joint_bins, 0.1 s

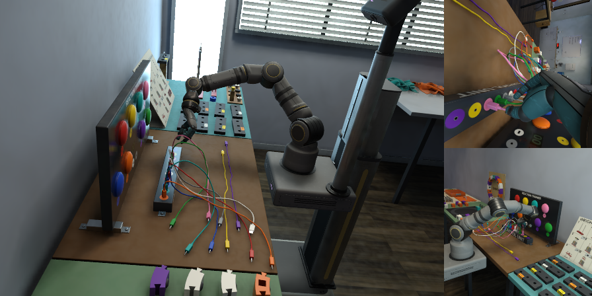R joints 53 49 61 84 6 65 -141, 540 33 117, 50 28 -82, -53 84 -4, 9, tips 13 25 104, 13 56 105, 5 37 63. Torso joints 450. Base. Camera 473 1201 734, -7 -88 -48, -99 2 12

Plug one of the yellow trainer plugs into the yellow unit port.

122 124 124 123 121 141 133 27 128 128 128 128 128 128 128 128 128 128 128 128 128
